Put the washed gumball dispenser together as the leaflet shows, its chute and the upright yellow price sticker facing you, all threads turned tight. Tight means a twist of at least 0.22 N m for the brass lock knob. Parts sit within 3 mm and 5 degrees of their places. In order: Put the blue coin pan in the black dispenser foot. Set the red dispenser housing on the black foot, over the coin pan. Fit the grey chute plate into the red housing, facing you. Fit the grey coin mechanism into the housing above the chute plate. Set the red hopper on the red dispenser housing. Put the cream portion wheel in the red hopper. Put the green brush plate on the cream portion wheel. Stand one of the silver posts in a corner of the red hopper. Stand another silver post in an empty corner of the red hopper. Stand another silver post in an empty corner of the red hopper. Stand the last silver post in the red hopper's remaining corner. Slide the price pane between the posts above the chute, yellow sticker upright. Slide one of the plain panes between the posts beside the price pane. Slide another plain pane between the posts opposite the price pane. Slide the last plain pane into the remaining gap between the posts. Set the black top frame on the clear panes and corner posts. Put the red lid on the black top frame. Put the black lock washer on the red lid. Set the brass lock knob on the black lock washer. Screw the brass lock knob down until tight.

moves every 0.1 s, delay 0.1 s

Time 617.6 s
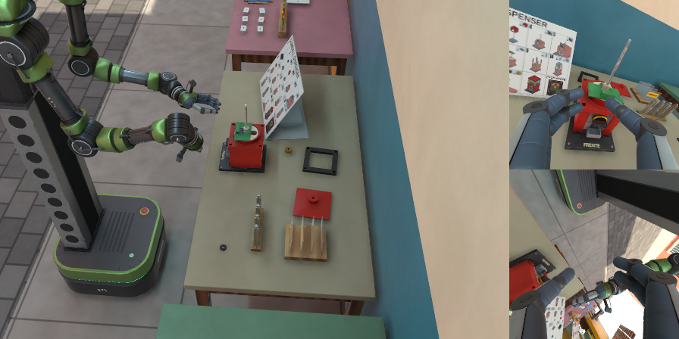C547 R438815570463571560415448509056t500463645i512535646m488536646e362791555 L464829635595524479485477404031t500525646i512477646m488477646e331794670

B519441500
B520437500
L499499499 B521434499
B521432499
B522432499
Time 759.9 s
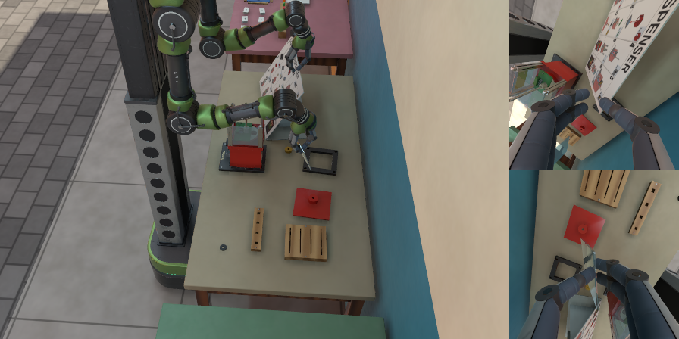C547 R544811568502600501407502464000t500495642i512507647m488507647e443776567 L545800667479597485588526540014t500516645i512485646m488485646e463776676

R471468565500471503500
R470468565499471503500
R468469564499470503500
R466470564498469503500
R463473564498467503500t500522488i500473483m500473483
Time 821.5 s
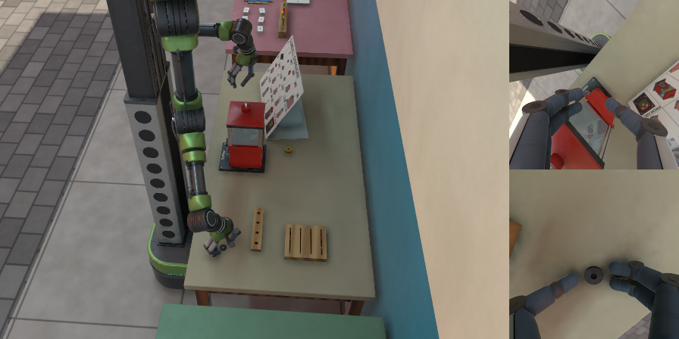C547 R475884507500600500419500442037t500473629i512527631m488527631e449776564 L487817664469592478577539551032t500525645i512476646m488476647e408760690

Rt500504500i500496500m500496500
Rt500505500i500495500m500495500
Ri500495500m500495500
Rt500505500i500495500m500495500
Rt500505500i500495500m500495500
Ri500495500m500495500
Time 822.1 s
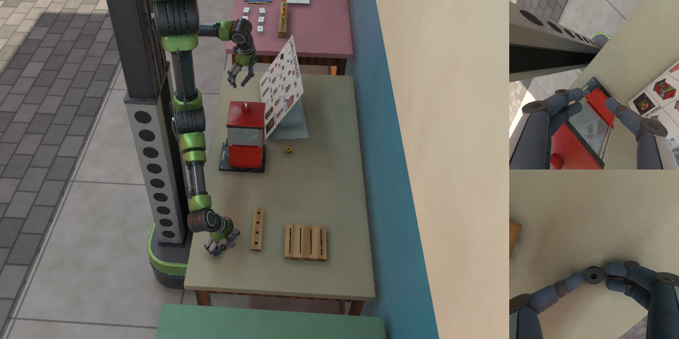C547 R475884507500600500419500442026t500478629i512521631m488521631e449776564 L487817664469592478577539551032t500525645i512476646m488476647e408760691

Rt500505500i500495500m500495500
Rt500504500i500495500m500495500
Rt500504500i500495500m500495500
Rt500500499i500499499m500499499
Rt500502498i500498498m500498498
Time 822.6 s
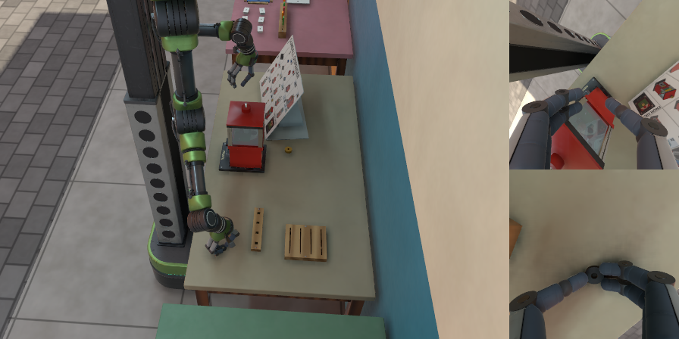C547 R475884507500600500419500442015t500483630i512515631m488515631e449776564 L487817664469592478577539551032t500525645i512476646m488476647e408760691

R500501501t500504498i500497498m500497498
hold
Ri500498499
Ri500497499
hold
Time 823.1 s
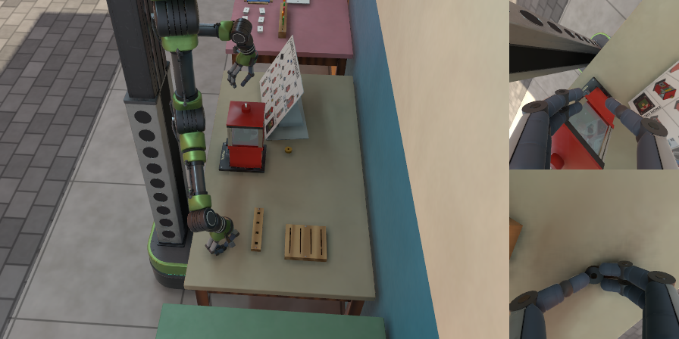C547 R475884507500600500419500442013t500485628i512515631m488515631e449776564 L487817664469592478577539551032t500525645i512476646m488476647e408760691

hold
R499496500
R500491502501499500500
R505482508501494499500
R512473516501489499500
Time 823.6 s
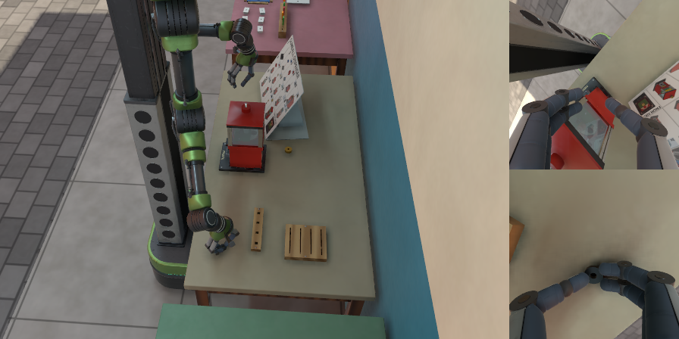C547 R475882507500600500419500441013t500485629i512514631m488515631e449776565 L487817664469592478577539551032t500525645i512476646m488476647e408760691

R523469530501482499500t500504499m500497499
R533467541501478500500
R540467550502475500500
R543466552502475499500
R544465552502475499500
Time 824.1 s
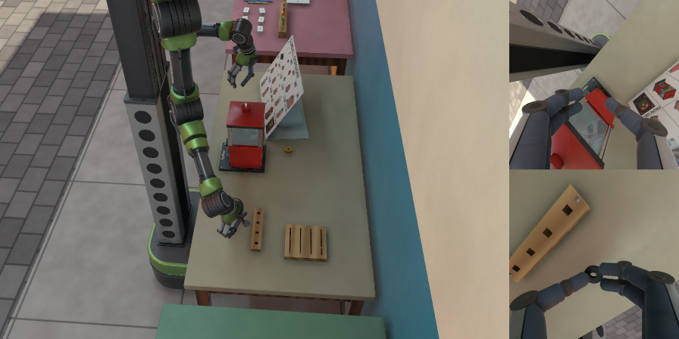C547 R485870520500600501437501423012t500485629i512514631m488514631e446775575 L487817664469592478577539551032t500525645i512476646m488476647e408760691

R543463552502475498500
R542461552502475498500
R539459553503475498500
R534456554503475499500
R528454555503474499500
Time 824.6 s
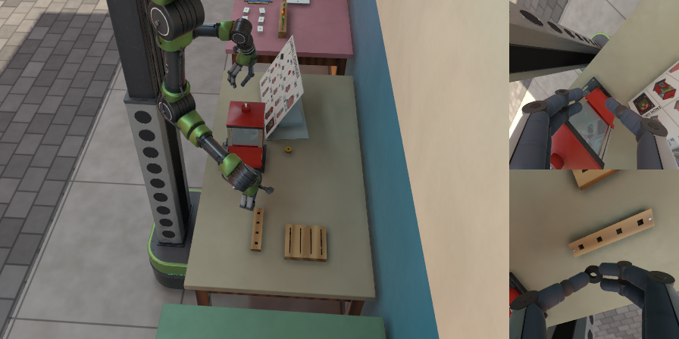C547 R502855540500600503466503406012t500485629i512514631m488514631e437774579 L487817664469592478577539551032t500525645i512476646m488476647e408760691

R520452557503474499500t500504497
R513451558503474499500
R504451559503476499500
R497452560502479499500
R491453561502485499500
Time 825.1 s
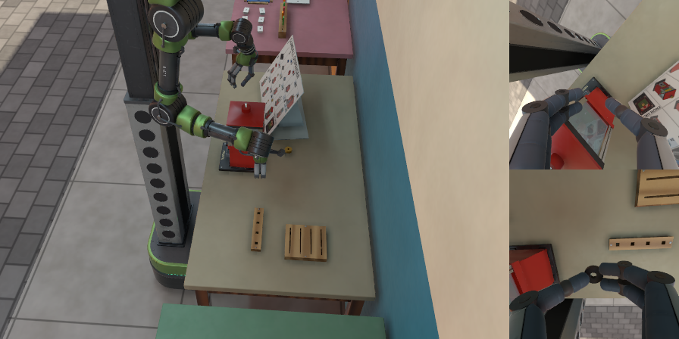C547 R508836563499600505500505400013t500485629i512515631m488515631e430774575 L487817664469592478577539551032t500525645i512476646m488476647e408760691

R488454561
R486455562502496500500
R485456562
R486456563
R486456563
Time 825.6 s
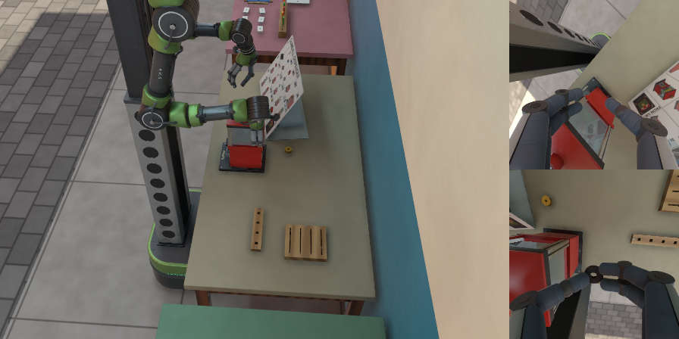C547 R504819587499600505510505401013t500485629i512515631m488515631e421772568 L487817664469592478577539551032t500525645i512476646m488476647e408760691

R487456563
R487457563
R486463559
R485472553
R487489541
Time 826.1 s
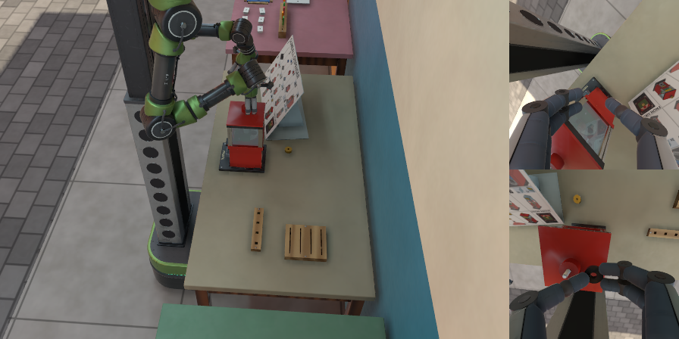C547 R499803610500600505511505401013t500485629i512515631m488515631e425772556 L487817664469592478577539551032t500525645i512476646m488476647e408760691

R489504528
R493512516
R496513508
R498510503
hold
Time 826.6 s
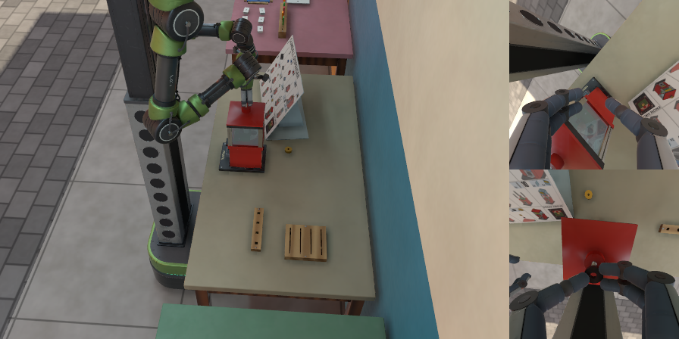C547 R495804620499600506510506401013t500485629i512515631m488515631e428773553 L487817664469592478577539551032t500525645i512476646m488476647e408760691

hold
hold
hold
R500500500
R501502500499500502500
R501504500499500503500
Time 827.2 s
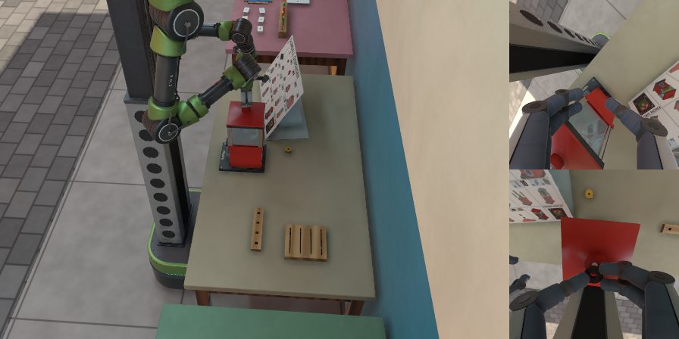C547 R495805620499600507510507401013t500485629i512515631m488515631e428772552 L487817664469592478577539551032t500525645i512476646m488476647e408760691

R502506500
R501506501
R501507500
R500507500499500500500
R500507500
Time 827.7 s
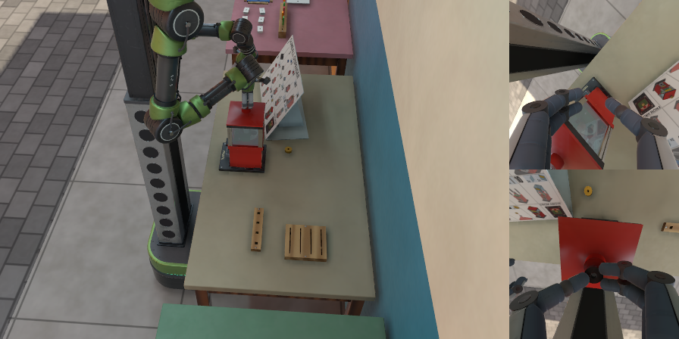C547 R496807620497600506510506401013t500485629i512515631m488515631e429773553 L487817664469592478577539551032t500525645i512476646m488476647e408760691

R499507500
R500507500
R499507500
R500507500
R500507500
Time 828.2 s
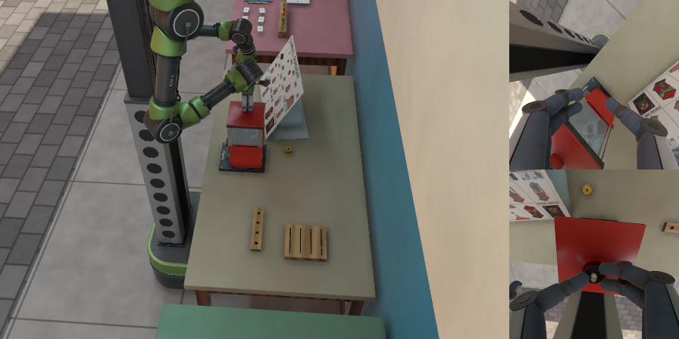C547 R495810620497600505510505401013t500485629i512515631m488515631e429773553 L487817664469592478577539551032t500525645i512476646m488476647e408760691

hold
hold
R500500500
hold
hold
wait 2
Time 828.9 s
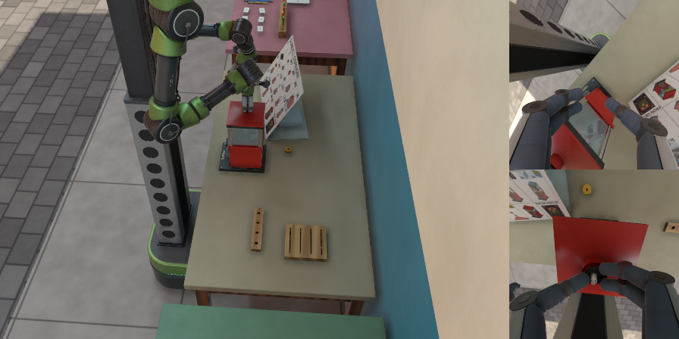C547 R496811620497600505510505401013t500485628i512515631m488515631e429773553 L487817664469592478577539551032t500525645i512476646m488476647e408760691

hold
Rt500503498i500498499m500498499
R500500499t500501500i500499500m500499500
Rt500499500i500501500m500501500
Rt500497500i500503500m500503500
Rt500496500i500504500m500504500
Rt500494500i500506500m500506500
Rt500492501i500508500m500508500
Rt500493501
hold
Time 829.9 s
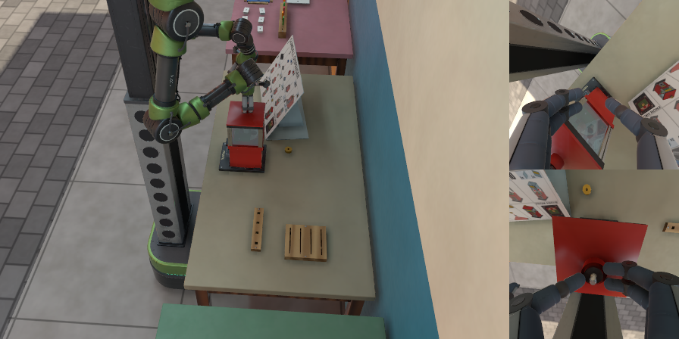C547 R496811620497600505510505401025t500479629i512521631m488521631e429773553 L487817664469592478577539551032t500525645i512476646m488476647e408760691

hold
R499497500
R499491500
R500483500
R500475500
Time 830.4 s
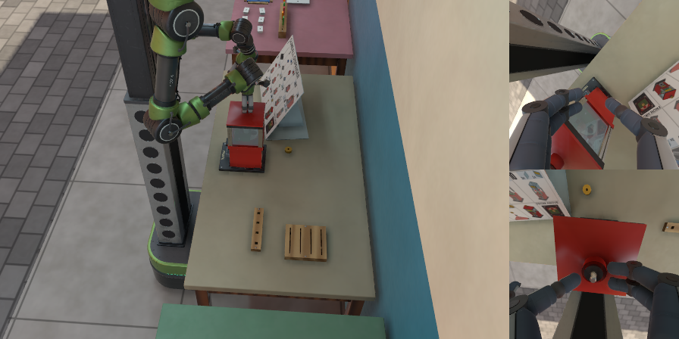C547 R495810620497600505510505401034t500475629i512525631m488525631e429773553 L487817664469592478577539551032t500525645i512476646m488476647e408760691

R500472500
R500477500
R499486500
hold
hold
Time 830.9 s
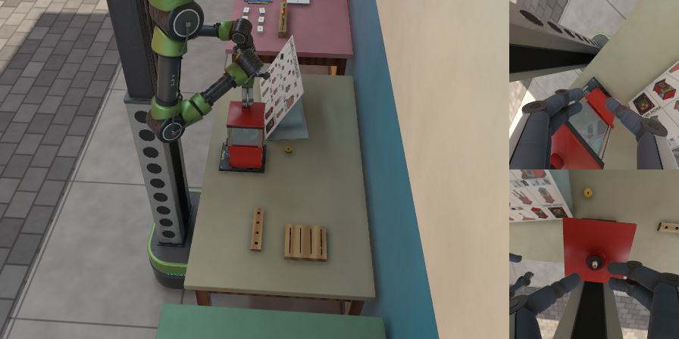C547 R495801620497600505510505401034t500475629i512525631m488525631e431773554 L487817664469592478577539551032t500525645i512476646m488476647e408760691

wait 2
Rt500499501i500501500m500501500
Rt500491508i500508507m500508507
Rt500474516i500524515m500524515
Rt500463515i500537515m500537515
Rt500464509i500539508m500538508
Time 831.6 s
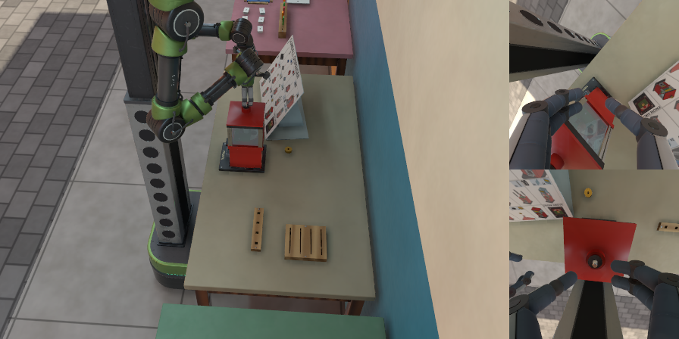C547 R495801620497600505510505401054t500464638i512535639m488535639e431773554 L487817664469592478577539551032t500525645i512476646m488476647e408760691

Rt500478502i500525501m500525501
Rt500487499i500512499m500512499
Rt500494498
Rt500497499
R502499499t500505500i500494500m500494500
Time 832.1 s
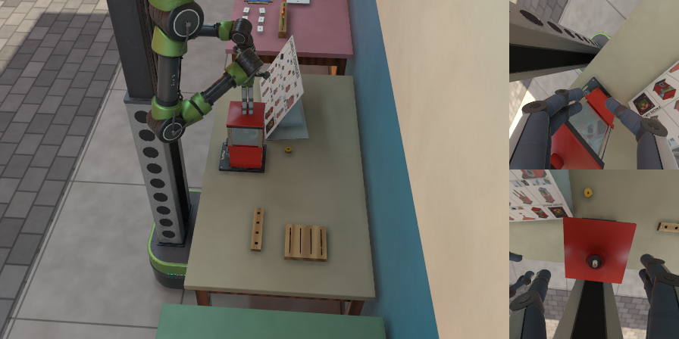C547 R495801620497600505510505401126t500426646i512574647m488574647e431773554 L487817664469592478577539551032t500525645i512476646m488476647e408760691

R509496499t500512500i500488500m500488500
R519494499i500489500
R533497499t500510499i500490499m500490499
R544504501499500500500t500510499i500489499m500490499
R552517505t500511500i500489500m500489500
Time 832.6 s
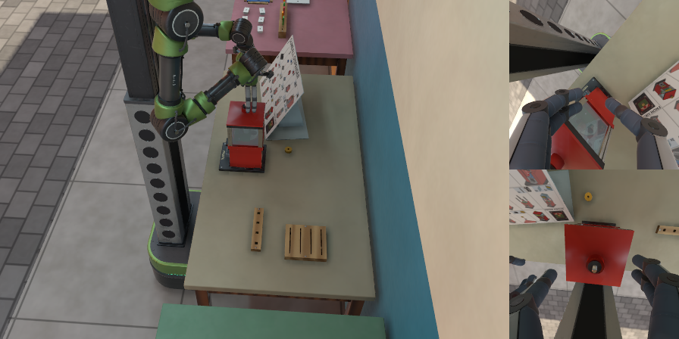C547 R500800620497600505510506401106t500438646i512561647m488561647e434774558 L487817664469592478577538551032t500525645i512476646m488476647e408760691

R553530509499500499500t500512500i500488500m500488500
R548543511t500512500i500487500m500488500
R542552509499500498500t500512500i500488500m500488500
R535558506t500512500i500488500m500488500
R530562501499500498500t500502500i500498500m500498500
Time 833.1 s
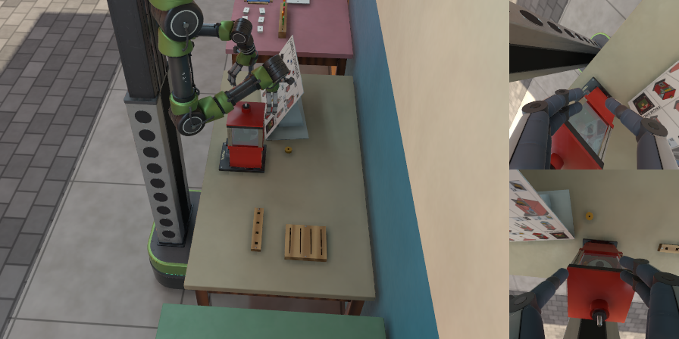C547 R520812623497600504510504401070t500456646i512542646m488543647e448776566 L487817664469592478577539551032t500525645i512476646m488476647e408760691

R526564497499501498500t500501500i500499500m500499500
R524565495498501498500t500501500i500499500m500499500
R521566496t500506500i500496500m500495500
R520567500t500505500i500496500
R519566506499500498500m500497500
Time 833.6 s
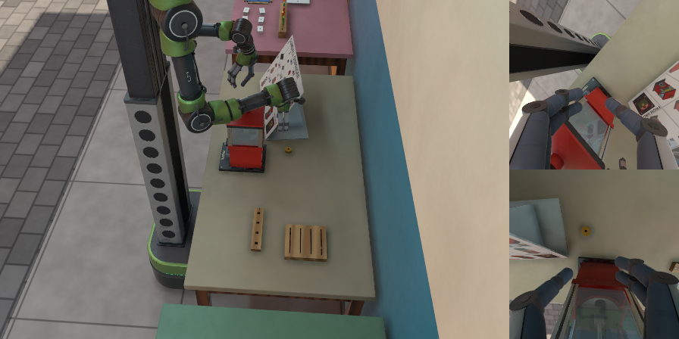C547 R531837623498600502510502400059t500462646i512537647m488538647e455776569 L487817664469592478577539551032t500525645i512476646m488476647e408760691

R518564512i500499500m500499500
R516558516i500499500m500499500
R513550516
R510540514
R507530511500500499500
